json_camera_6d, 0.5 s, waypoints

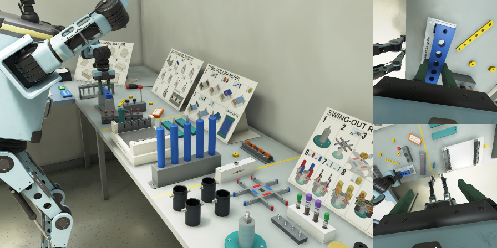R -291 -440 1613, 0 93 38, 45 34 -82, 110. L -440 -175 2009, 0 93 36, 89 -17 43, 32. Base. Camera 1508, 0 -93 -38
{"right": {"position": [-0.291, -0.440, 1.613], "rotation": [0.891, -0.171, 0.420, 0.453, 0.338, -0.825], "gripper": 0.110}, "left": {"position": [-0.440, -0.175, 2.009], "rotation": [-0.460, -0.321, 0.828, 0.888, -0.170, 0.427], "gripper": 0.032}, "base": [0.000, 0.000, 0.000]}

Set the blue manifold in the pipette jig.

{"right": {"position": [-0.291, -0.440, 1.613], "rotation": [0.891, -0.171, 0.420, 0.453, 0.338, -0.825], "gripper": 0.110}, "left": {"position": [-0.440, -0.168, 2.012], "rotation": [-0.460, -0.309, 0.832, 0.888, -0.170, 0.427], "gripper": 0.000}, "base": [0.000, 0.000, 0.000]}
